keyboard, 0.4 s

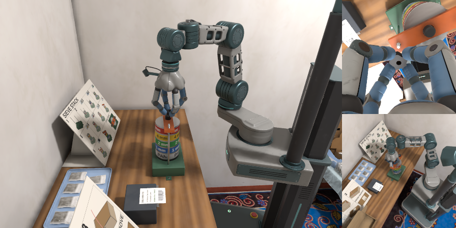R 3 418 809, 0 100 0, 92 0 39, 24, tips 0 -21 156, 20 0 156, 0 22 157, -22 0 156. Base. Camera 1529, 1 47 88, 100 -2 0

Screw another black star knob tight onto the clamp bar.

> a1 f14 x15
